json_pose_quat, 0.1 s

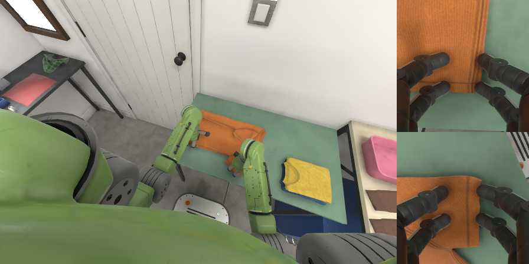R 357 -109 796, 0 0 -100, -82 57 0, 29, tips 18 -22 146, 18 23 146, -18 23 147, -18 -23 146. L 438 162 798, 0 0 -100, -100 -1 0, 29, tips 18 22 147, 18 -22 147, -18 -22 146, -18 22 146. Base. Camera 94 20 1566, 47 15 -87, 30 -95 0
{"right": {"position": [0.357, -0.109, 0.796], "rotation": [0.002, -0.465, 0.885, -0.001], "gripper": 0.029, "thumb": [0.018, -0.022, 0.146], "index": [0.018, 0.023, 0.146], "middle": [-0.018, 0.023, 0.147], "ring": [-0.018, -0.023, 0.146]}, "left": {"position": [0.438, 0.162, 0.798], "rotation": [0.001, 0.709, -0.705, 0.000], "gripper": 0.029, "thumb": [0.018, 0.022, 0.147], "index": [0.018, -0.022, 0.147], "middle": [-0.018, -0.022, 0.146], "ring": [-0.018, 0.022, 0.146]}, "base": [0.000, 0.000, 0.000]}

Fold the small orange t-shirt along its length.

{"right": {"position": [0.357, -0.109, 0.794], "thumb": [0.018, -0.023, 0.146], "index": [0.018, 0.023, 0.147], "ring": [-0.018, -0.023, 0.147]}, "left": {"position": [0.439, 0.162, 0.795], "gripper": 0.028, "index": [0.018, -0.022, 0.146]}}
